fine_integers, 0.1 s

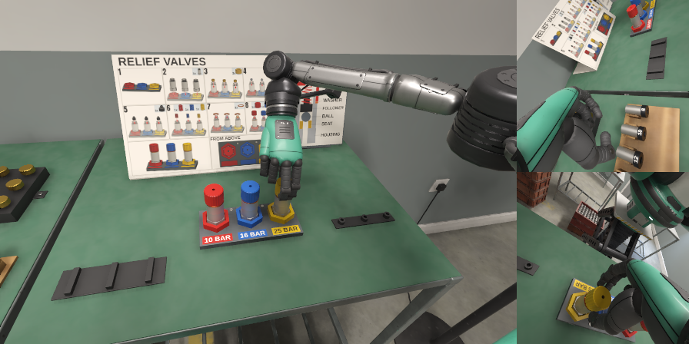R 475 -240 100, 0 1 -100, -95 33 1, 41, tips 15 18 125, 23 75 125, 7 75 126, -10 40 65, -22 39 59. L 521 361 152, 0 0 -100, -51 86 0, 13, tips 17 -27 107, 17 -67 108, 6 -43 74, -10 -41 66, -22 -40 59. Base. Head -22 31. Camera 149 -34 435, 71 -32 -63, -37 -93 6
47528,-23976,10004,-18227,25561,129,4124,1530,1833,12453,2336,7459,12537,662,7454,12556,-983,3995,6548,-2163,3885,5919,52132,36053,15244,8246,-30283,25,1315,1721,-2703,10655,1720,-6699,10790,635,-4336,7378,-960,-4070,6569,-2166,-3957,5925,0,0,0,-3805,5389

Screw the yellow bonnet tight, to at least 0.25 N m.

47554,-23978,9867,-18206,25598,76,3476,1530,2333,12453,2336,7059,12537,662,6954,12556,-993,4012,6496,-2097,3923,5870,52132,36069,15220,8246,-30279,28,1318,1717,-2702,10658,1700,-6683,10788,634,-4358,7317,-961,-4072,6522,-2153,-3957,5929,-2,10,3,-3780,5388
